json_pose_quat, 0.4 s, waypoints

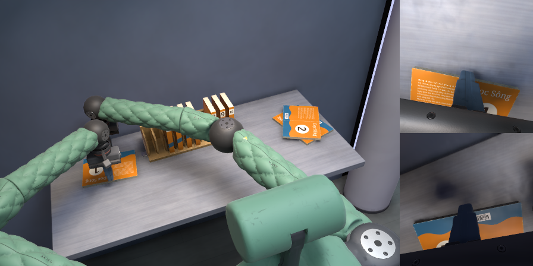R 934 319 50, 12 -2 -99, -12 -99 0, 0. L 751 341 50, -6 1 -100, 12 99 0, 0. Base. Camera -277 253 1067, 73 -19 -66, -32 -95 -8
{"right": {"position": [0.934, 0.319, 0.050], "rotation": [0.005, 0.996, -0.062, 0.062], "gripper": 0.000}, "left": {"position": [0.751, 0.341, 0.050], "rotation": [0.028, -0.060, -0.998, -0.003], "gripper": 0.000}, "base": [0.000, 0.000, 0.000]}

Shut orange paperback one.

{"right": {"position": [0.933, 0.319, 0.015]}, "left": {"position": [0.753, 0.341, 0.016], "rotation": [0.025, -0.064, -0.998, -0.002]}}
